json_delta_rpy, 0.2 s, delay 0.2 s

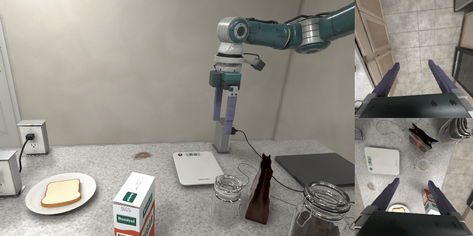R 285 -390 284, 0 0 -100, 0 100 0, 80. L 397 295 288, 0 0 -100, 0 100 0, 80. Camera 501 172 516, -16 -92 -36, -99 15 4

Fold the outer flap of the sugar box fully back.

{"right": {"position": {"x": -0.2, "y": 0.1, "z": -3.9}}, "left": {"position": {"x": -0.1, "y": 0.1, "z": -4.6}}}
